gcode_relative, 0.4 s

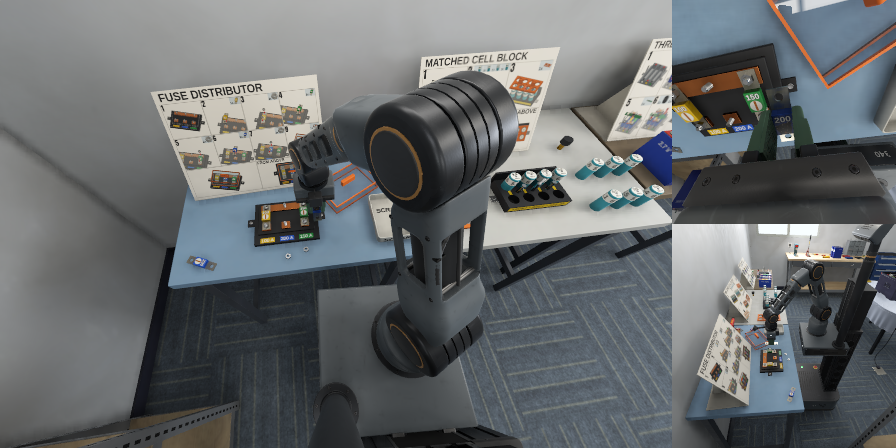R 398 189 81, -1 0 -100, 6 -100 0, 22. Base. Head -4 60. Camera 7 162 649, 50 -3 -87, -7 -100 0

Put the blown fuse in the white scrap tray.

G91 G1 X-6.6 Y-88.1 Z-3.7 A0.2 B0.0 C-0.3 S0.2
